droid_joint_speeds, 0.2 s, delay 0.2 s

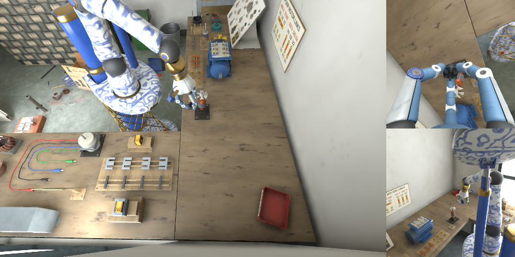R joints 29 9 44 113 -10 44 -145, 498 80 184, 28 5 -96, -93 28 -26, 23, tips 0 -20 147, 18 10 146, -16 9 146. Torso joints 513. Base. Camera 860 -262 812, -38 35 -86, 74 67 -5

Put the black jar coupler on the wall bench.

[-0.41, 0.52, -0.34, -0.17, -0.29, 0.17, 1.08, 0.94, 0.000, 0.000, 0.000, 0.000, 0.000, 0.000, 0.000, 0.000, 0.000, 0.000, 0.000, 0.000, 0.00]
